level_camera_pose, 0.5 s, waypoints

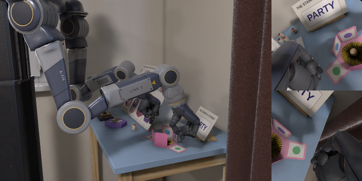R 148 315 768, -23 97 -2, 94 23 24, 0, tips 21 44 80, 17 47 124, 6 43 74, -10 40 66, -22 39 60. L 57 306 952, -4 99 -9, -93 -7 -36, 0, tips 21 -44 81, 17 -47 124, 6 -44 75, -10 -40 66, -22 -39 60. Base. Camera 369, 0 18 98, 100 2 0
R537579442477597498594523524000t500500500i500500500m500500500r500500500l500500500 L514576488496599491407493464000t500500500i500500500m500500500r500500500l500500500 B500500500

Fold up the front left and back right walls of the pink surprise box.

R542585442480597489588523541000t500500499i499501500m500501501 L509585490492600497414491450000i500499501
